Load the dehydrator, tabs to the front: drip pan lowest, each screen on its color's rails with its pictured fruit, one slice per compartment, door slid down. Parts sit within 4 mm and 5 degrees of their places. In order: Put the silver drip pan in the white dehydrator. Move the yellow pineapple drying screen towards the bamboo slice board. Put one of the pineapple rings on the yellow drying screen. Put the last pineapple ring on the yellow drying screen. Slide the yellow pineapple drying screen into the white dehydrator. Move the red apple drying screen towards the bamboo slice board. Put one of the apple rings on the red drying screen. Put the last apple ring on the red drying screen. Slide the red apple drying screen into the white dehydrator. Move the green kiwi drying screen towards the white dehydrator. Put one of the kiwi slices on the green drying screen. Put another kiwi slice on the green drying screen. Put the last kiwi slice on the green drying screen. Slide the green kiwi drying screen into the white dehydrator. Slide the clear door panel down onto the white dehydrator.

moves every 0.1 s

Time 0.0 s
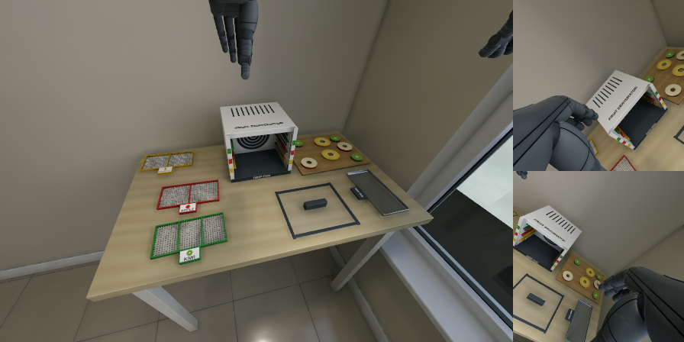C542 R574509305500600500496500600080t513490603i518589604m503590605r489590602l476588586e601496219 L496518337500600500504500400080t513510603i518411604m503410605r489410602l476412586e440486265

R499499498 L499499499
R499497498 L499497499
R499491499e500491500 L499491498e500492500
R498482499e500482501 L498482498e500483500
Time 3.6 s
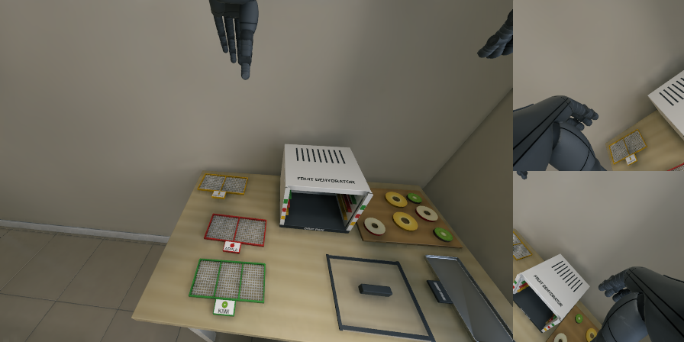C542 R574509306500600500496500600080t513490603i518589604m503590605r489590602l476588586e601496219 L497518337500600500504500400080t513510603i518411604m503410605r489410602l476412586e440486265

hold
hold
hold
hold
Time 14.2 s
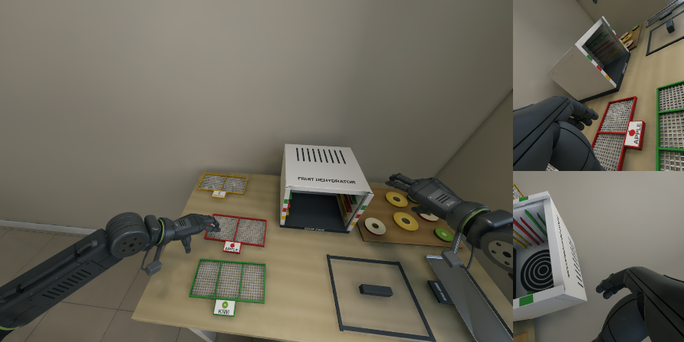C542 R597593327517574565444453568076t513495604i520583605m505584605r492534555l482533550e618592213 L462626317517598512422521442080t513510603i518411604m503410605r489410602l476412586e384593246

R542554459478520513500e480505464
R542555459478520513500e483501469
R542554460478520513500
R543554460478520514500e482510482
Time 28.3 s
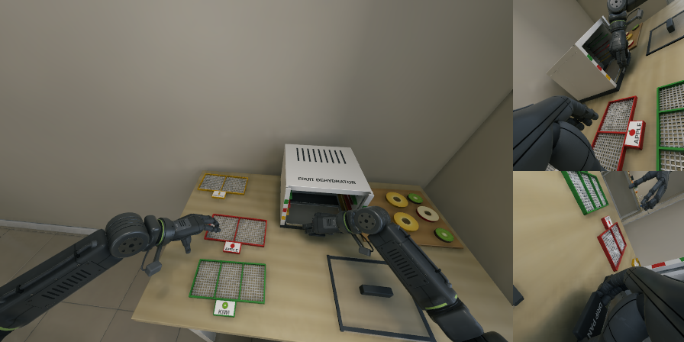C542 R554646335501593537400498508050t512508605i519570605m506570605r491536547l482535542e602613250 L462626316517598512422521442080t513510603i518411604m503410605r489410602l476412586e384592246

hold
hold
hold
R500499503506500500500t500528495i500487499m500486497r500501500
R500498507512500499500t500523496i500489499m500488497
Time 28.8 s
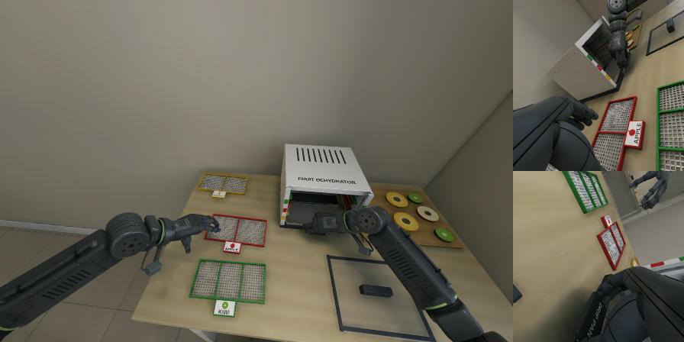C542 R554646336501592540400498508050t512508605i520570605m506570606r491536547l482535542e602613250 L462626316517598512422521442080t513510603i518411604m503410605r489410602l476412586e384592246

R500498511517500499500t500519498i500491500m500490498
R501499513520500500500t500517498i499492500m499491498
R501500514521500500500t500515499i499493500m499492498
R502501514520500500500t500514499i499494500
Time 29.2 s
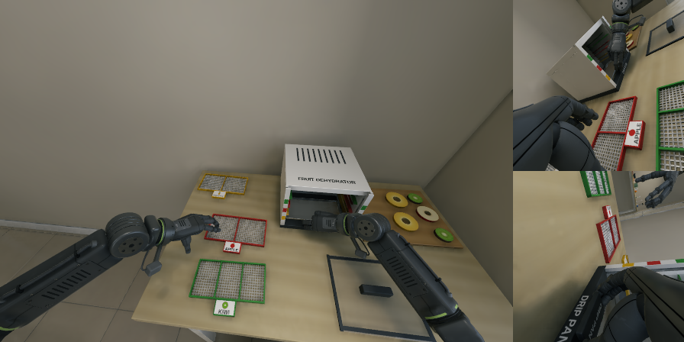C542 R554645340502583556400497508051t512507604i520570605m506571606r491536547l482535542e601615247 L462626316517598512422521442080t513510603i518411604m503410605r489410602l476412586e384592246

R502500514515500500500t500513499m500493498e492506496
R502499514t500513499i499495500e492504504
R502499514504499500500e493503510
R501499513t500511500e495501512
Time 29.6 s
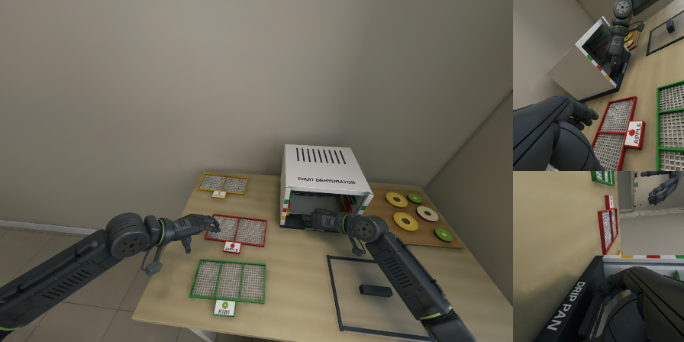C542 R555646346502575566400496507051t512507604i520570606m506571605r491536547l482535542e598617247 L462627316517598512422521442080t513510603i518411604m503410605r489410602l476412586e384593246

R501500509m500493499
Ri500496500
Rt500511499m500494499
hold
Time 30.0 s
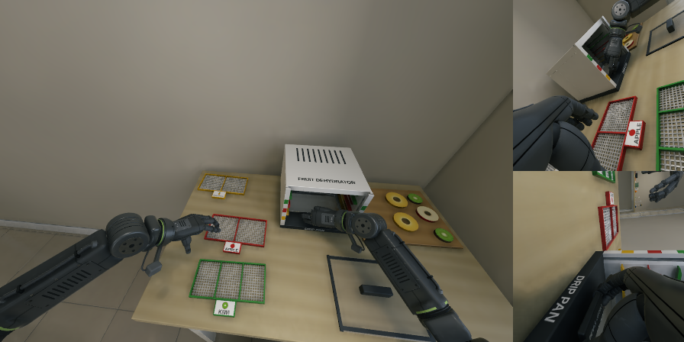C542 R555646348501575567400496506051t512506605i520570606m506570605r491536547l482535542e598617249 L462627316517598512422521442080t513510603i518411604m503410605r489410602l476412586e384593246

hold
hold
Li501500500r500507501l500501501
Lm501500500r500532497l501517506
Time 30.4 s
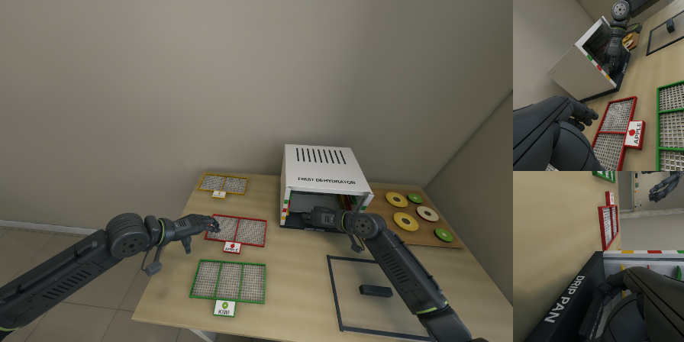C542 R555646348501575567400496506051t512506604i520570606m506570605r491536547l482535542e598617249 L462627316517598512422521442080t513510603i518411604m503410605r489415603l476413586e384593246

Li502500500m502500500r501553476l505544499
Lr502546460l506553476
Lr501523459l504535460
Ll501512468
